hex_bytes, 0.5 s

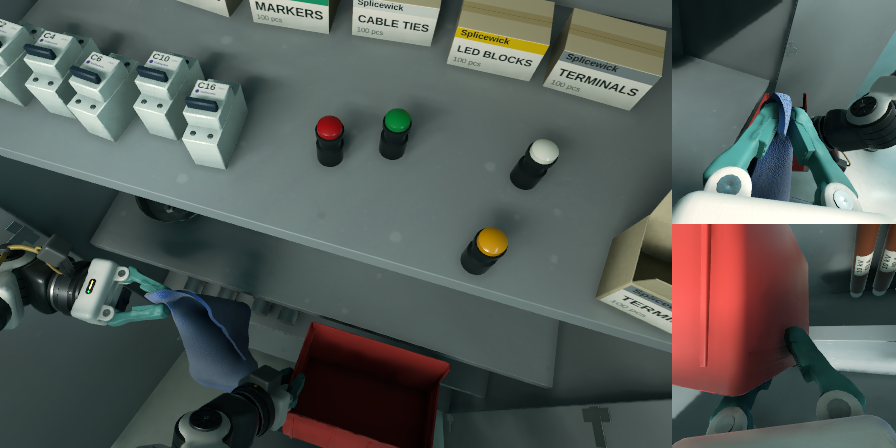R -69 705 56, 44 78 44, -88 27 40, 3. L -216 523 132, 99 0 -16, -16 0 -99, 2. Camera 1504, 0 91 41, 100 0 0

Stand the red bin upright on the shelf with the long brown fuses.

ACB98DCB680979C822FFF7FE7FA7FF800800800FFF
